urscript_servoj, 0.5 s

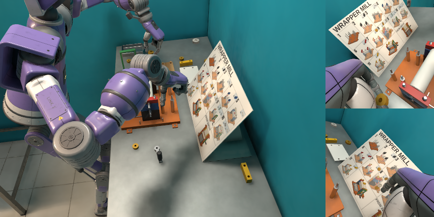R joints 82 64 -57 124 67 -68 27, 466 -180 233, 0 0 -100, 86 50 0, 61, tips 15 -6 125, 15 99 126, 6 43 74, -10 40 66. L joints 90 63 -68 128 76 -75 40, 398 157 210, -28 -3 -96, -87 44 24, 10, tips 15 -29 124, 15 -63 125, 6 -45 63, -10 -42 56. Torso joints 467. Base. Camera 408 -871 878, 1 70 -71, 99 -9 -7
servoj([1.4387, 1.1198, -0.9980, 2.1635, 1.1677, -1.1886, 0.4660]) # right
rq_move(92) # right
set_thumb([0.015, -0.006, 0.125]) # right
set_index([0.015, 0.099, 0.126]) # right
set_middle([0.006, 0.043, 0.074]) # right
set_ring([-0.010, 0.040, 0.066]) # right
servoj([1.5706, 1.1068, -1.1845, 2.2280, 1.3341, -1.3077, 0.6907]) # left
rq_move(229) # left
set_thumb([0.015, -0.029, 0.124]) # left
set_index([0.015, -0.063, 0.125]) # left
set_middle([0.006, -0.045, 0.063]) # left
set_ring([-0.010, -0.042, 0.056]) # left
set_torso([0.467])
set_base([0.000, 0.000, 0.0000])

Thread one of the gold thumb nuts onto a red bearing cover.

servoj([1.4397, 1.1199, -0.9973, 2.1637, 1.1684, -1.1893, 0.4661]) # right
set_thumb([0.015, -0.005, 0.125]) # right
servoj([1.5182, 1.0593, -1.2232, 2.2796, 1.2861, -1.0658, 0.2539]) # left
rq_move(255) # left
set_thumb([0.017, -0.045, 0.119]) # left
set_index([0.017, -0.049, 0.120]) # left
set_ring([-0.010, -0.042, 0.057]) # left
